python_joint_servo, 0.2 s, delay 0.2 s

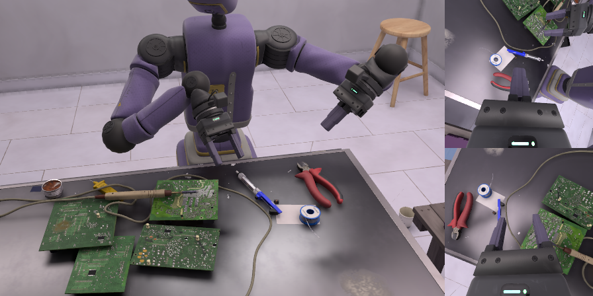R joints 67 31 -50 139 -148 99 50, 411 -31 190, 71 28 -64, 39 -92 3, 46. L joints 79 54 -29 91 109 -95 158, 437 176 263, 16 -72 -67, -88 -41 24, 0. Torso joints 126. Camera 1182 -161 735, -82 12 -56, 16 99 -2
right.servo_j([1.177, 0.540, -0.875, 2.421, -2.578, 1.736, 0.876])
right.gripper.move(0.046)
left.servo_j([1.377, 0.941, -0.506, 1.585, 1.905, -1.658, 2.756])
left.gripper.move(0.000)
torso.move(0.126)

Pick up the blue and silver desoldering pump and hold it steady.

right.servo_j([1.326, 0.358, -1.244, 2.340, -2.617, 1.814, 1.226])
left.servo_j([1.479, 0.803, -0.646, 1.451, 1.827, -1.737, 2.944])
torso.move(0.125)
